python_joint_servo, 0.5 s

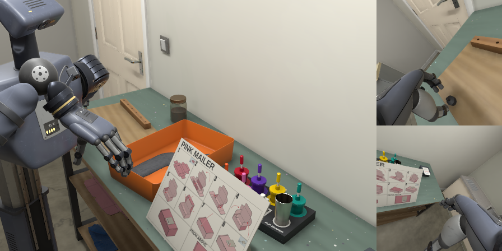R joints 89 54 -50 122 -99 100 -132, 459 -200 1321, 0 0 -100, 97 26 0, 96, tips 15 -12 123, 21 106 124, 4 106 125, -13 107 122, -28 104 102. L joints -45 10 119 72 27 -65 13, -371 655 963, 0 0 -100, 63 -77 0, 36, tips 15 -21 125, 24 -72 125, 7 -72 125, -10 -40 66, -22 -39 60. Torso joints 831. Base. Camera 982 -782 1783, -42 79 -44, 89 46 -2
right.servo_j([1.559, 0.948, -0.873, 2.130, -1.723, 1.747, -2.312])
right.gripper.move(0.096)
right.move_thumb(0.015, -0.012, 0.123)
right.move_index(0.021, 0.106, 0.124)
right.move_middle(0.004, 0.106, 0.125)
right.move_ring(-0.013, 0.107, 0.122)
right.move_little(-0.028, 0.104, 0.102)
left.servo_j([-0.793, 0.166, 2.071, 1.249, 0.476, -1.142, 0.233])
left.gripper.move(0.036)
left.move_thumb(0.015, -0.021, 0.125)
left.move_index(0.024, -0.072, 0.125)
left.move_middle(0.007, -0.072, 0.125)
left.move_ring(-0.010, -0.040, 0.066)
left.move_little(-0.022, -0.039, 0.060)
torso.move(0.831)
base.move(0.000, 0.000, 0.000)

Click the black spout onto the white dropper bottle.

right.servo_j([1.556, 0.950, -0.874, 2.133, -1.724, 1.745, -2.312])
left.servo_j([-0.751, 0.173, 2.069, 1.188, 0.450, -1.072, 0.204])
left.move_index(0.023, -0.072, 0.125)
left.move_little(-0.021, -0.039, 0.060)
torso.move(0.832)
base.move(0.000, 0.000, -0.001)
